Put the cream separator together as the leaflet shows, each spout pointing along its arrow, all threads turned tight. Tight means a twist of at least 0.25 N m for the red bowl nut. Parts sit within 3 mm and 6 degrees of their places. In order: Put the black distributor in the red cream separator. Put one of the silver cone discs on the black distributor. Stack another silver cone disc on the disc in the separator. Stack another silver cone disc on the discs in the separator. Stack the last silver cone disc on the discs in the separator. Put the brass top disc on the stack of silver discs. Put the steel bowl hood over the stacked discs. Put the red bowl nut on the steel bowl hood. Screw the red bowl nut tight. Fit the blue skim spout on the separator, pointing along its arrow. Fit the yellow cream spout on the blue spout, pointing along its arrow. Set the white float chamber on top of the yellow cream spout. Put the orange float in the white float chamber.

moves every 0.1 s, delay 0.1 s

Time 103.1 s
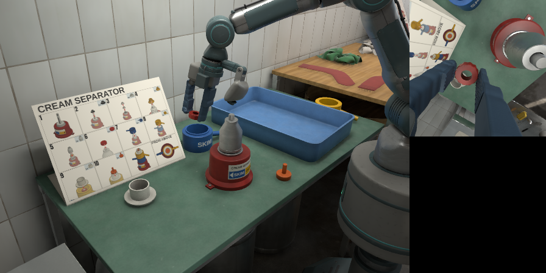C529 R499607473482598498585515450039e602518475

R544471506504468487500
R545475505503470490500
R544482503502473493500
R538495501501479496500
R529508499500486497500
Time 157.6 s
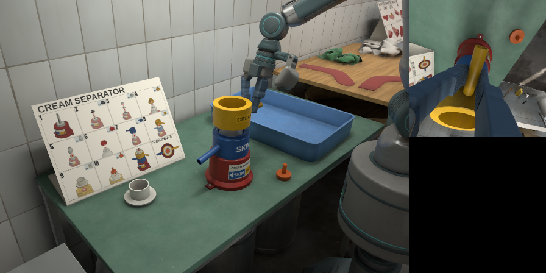C529 R537609486478595478568499427017e634505481

R502505500
R502502500
hold
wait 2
R501499500
R501501500
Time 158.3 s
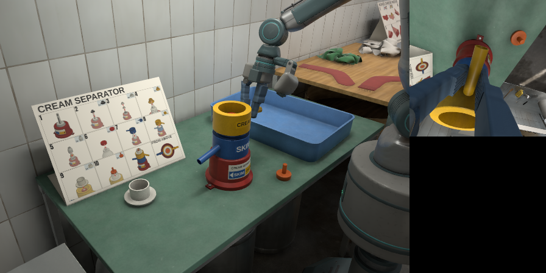C529 R537612486478595478568499427017e632505481

R501502500
R501503500
R501504500
R501504500
R501504500
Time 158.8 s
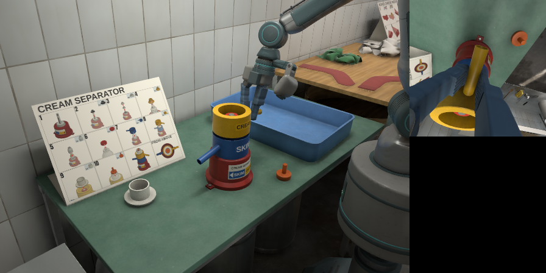C529 R537615486478595478568499427017e631505481

R501504500
hold
hold
R501499500
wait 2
R501499500500501500519
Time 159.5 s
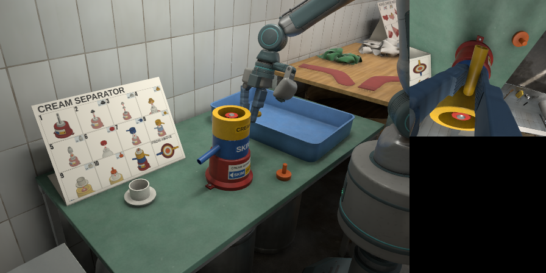C529 R536616486478595478568499427017e630505482

hold
hold
hold
hold
hold
